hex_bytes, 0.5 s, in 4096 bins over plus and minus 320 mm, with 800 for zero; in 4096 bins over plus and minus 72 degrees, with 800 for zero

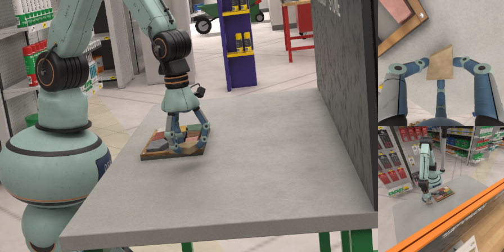R -63 425 1529, 1 100 -1, 38 -2 -92, 50, tips 0 -34 146, 30 16 146, -27 16 145. Base. Camera 485, -3 24 97, 99 13 0

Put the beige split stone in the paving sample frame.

8924F68228037F8570BFF8008008008008008007F7806806800800800
